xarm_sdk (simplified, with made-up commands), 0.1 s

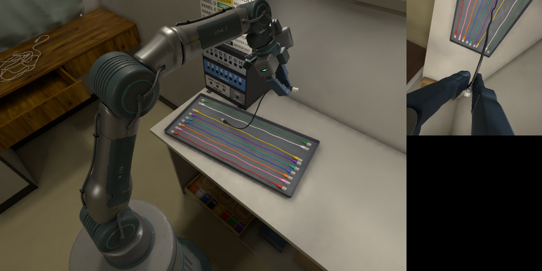R 649 -135 1130, 22 -43 -88, 94 33 8, 10. Base. Camera 61 -424 1681, 40 50 -77, 70 -71 -9
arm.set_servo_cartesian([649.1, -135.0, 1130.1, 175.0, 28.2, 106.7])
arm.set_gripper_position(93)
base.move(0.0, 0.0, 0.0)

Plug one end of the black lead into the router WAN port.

arm.set_servo_cartesian([625.8, -111.1, 1172.8, 173.4, 29.2, 108.4])
arm.set_gripper_position(0)
base.move(0.2, 0.0, 0.0)
